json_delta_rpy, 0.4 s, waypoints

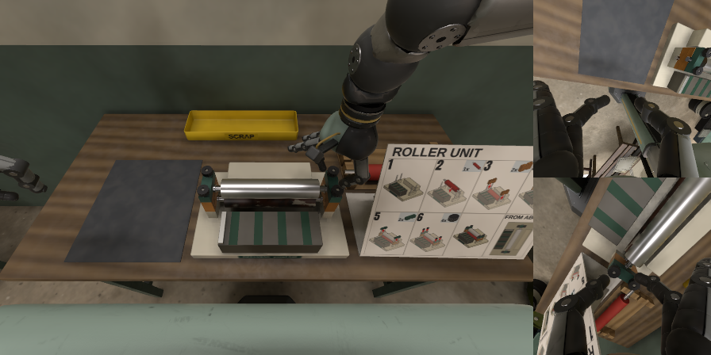R 392 -138 192, 0 0 -100, 75 66 0, 35, tips 0 -27 145, 23 101 130, 0 26 147, -23 101 130. L 316 415 246, 6 -22 -97, 16 -96 22, 35, tips 0 28 145, 23 -101 131, 0 -25 147, -23 -101 131. Base. Head 0 55. Camera 125 1 558, 57 0 -82, 0 -100 0

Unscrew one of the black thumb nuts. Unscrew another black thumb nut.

{"right": {"position": {"x": 0.3, "y": 0.3, "z": 0.4}, "grip": 0.29, "thumb": {"thumb_x": 0.0, "thumb_y": -0.4, "thumb_z": -0.2}, "index": {"index_x": 0.0, "index_y": 0.7, "index_z": -0.9}, "middle": {"middle_x": 0.0, "middle_y": -0.3, "middle_z": -0.2}, "ring": {"ring_x": 0.0, "ring_y": 0.7, "ring_z": -0.9}}, "left": {"position": {"x": 22.1, "y": -50.8, "z": -31.0}, "rotation": {"roll": -24.9, "pitch": 4.4, "yaw": 7.9}, "thumb": {"thumb_x": 0.0, "thumb_y": 0.6, "thumb_z": 0.1}, "index": {"index_x": 0.0, "index_y": -2.3, "index_z": -2.2}, "middle": {"middle_x": 0.0, "middle_y": -0.4, "middle_z": 0.1}, "ring": {"ring_x": 0.0, "ring_y": -2.3, "ring_z": -2.2}}, "base": {"forward": 0.0, "left": 0.1, "turn_left": 0.0}}
